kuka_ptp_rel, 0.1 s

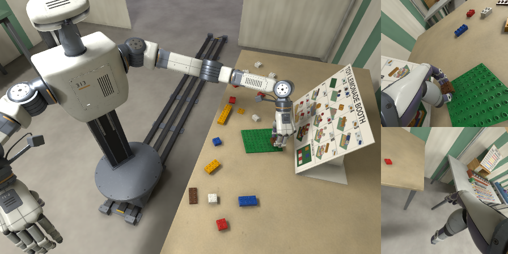R joints 76 59 -41 109 -112 100 -142, 539 -315 273, 0 0 -100, 100 0 0, 96, tips 15 -12 123, 21 106 124, 4 106 125, -13 107 122, -28 104 102. L joints 67 44 -38 36 82 -75 -56, 684 487 47, 0 -1 -100, -81 59 -1, 26, tips 15 -24 124, 23 -66 125, 6 -65 125, -10 -41 57, -22 -41 52. Torso joints 580. Base. Camera 922 -151 838, -52 40 -76, 64 77 -3

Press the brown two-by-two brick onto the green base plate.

L: PTP_REL {A1 0.01, A2 -0.16, A3 0.04, A4 -0.43, A5 -0.02, A6 0.12, A7 -0.33}
L: GRIP(11.3)
L: SET_thumb({thumb_x -1.3, thumb_y -0.4, thumb_z 0.0})
L: SET_ring({ring_x -0.1, ring_y -1.1, ring_z -1.1})
L: SET_little({little_x -0.3, little_y -1.0, little_z -0.8})
